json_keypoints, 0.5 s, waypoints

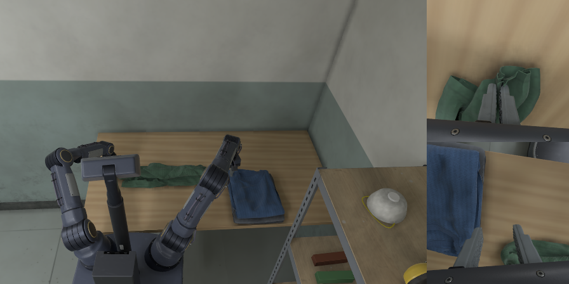R 414 -434 262, 0 0 -100, -29 96 0, 40. L 591 146 39, 7 -19 -98, 95 31 0, 4. Base. Camera -730 -224 1603, 71 -8 -70, -3 -100 8
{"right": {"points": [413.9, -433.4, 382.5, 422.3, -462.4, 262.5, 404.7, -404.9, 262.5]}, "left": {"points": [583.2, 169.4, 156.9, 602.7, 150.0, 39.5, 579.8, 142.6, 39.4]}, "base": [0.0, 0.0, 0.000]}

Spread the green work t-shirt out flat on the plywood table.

{"right": {"points": [413.7, -433.5, 382.4, 422.1, -462.5, 262.4, 404.6, -405.0, 262.4]}, "left": {"points": [575.2, 176.5, 201.3, 592.3, 156.4, 83.8, 573.3, 150.2, 83.8]}}
